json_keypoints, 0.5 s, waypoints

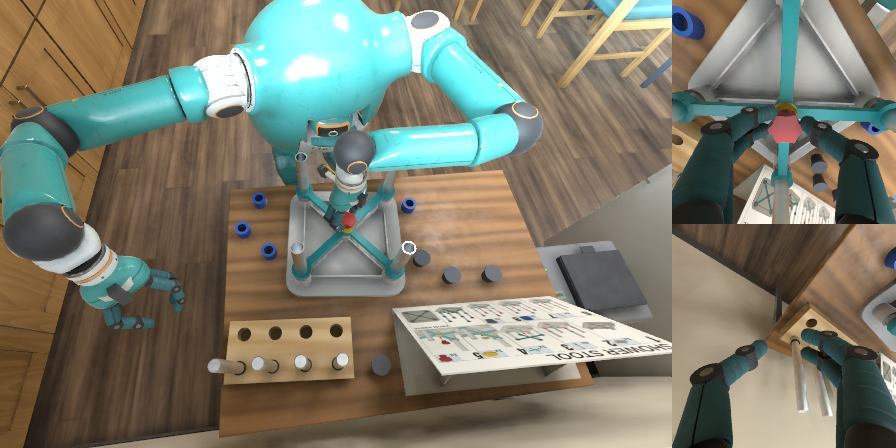R 459 -476 205, 30 11 -95, -35 94 0, 36, tips 0 -27 145, 12 27 147, -12 27 147. L 372 -70 141, 0 0 -100, -39 92 0, 29, tips 0 26 144, 12 -15 144, -12 -23 146. Base. Camera 669 -243 787, -40 20 -89, 38 92 4
{"right": {"points": [423.3, -489.6, 318.7, 469.1, -502.8, 205.0, 449.5, -449.8, 205.0], "thumb": [0.0, -27.0, 145.1], "index": [11.5, 26.6, 146.5], "middle": [-11.5, 26.5, 146.6]}, "left": {"points": [371.4, -69.7, 261.3, 362.1, -47.3, 141.3, 381.1, -91.9, 141.3], "thumb": [0.0, 26.4, 144.5], "index": [11.5, -15.1, 144.3], "middle": [-11.5, -23.2, 146.3]}, "base": [0.0, 0.0, 0.000]}

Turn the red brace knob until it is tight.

{"right": {"points": [423.6, -489.7, 318.7, 469.4, -503.0, 205.0, 449.7, -449.8, 205.0], "thumb": [0.0, -26.9, 145.1], "index": [11.5, 27.0, 146.5], "middle": [-11.5, 26.6, 146.6]}, "left": {"points": [372.0, -69.9, 261.6, 370.5, -53.0, 141.6, 373.7, -86.5, 141.6], "thumb": [0.0, -3.6, 131.5], "index": [11.5, -0.8, 138.0], "middle": [-11.5, 3.3, 135.8]}, "base": [-0.1, 0.0, 0.000]}
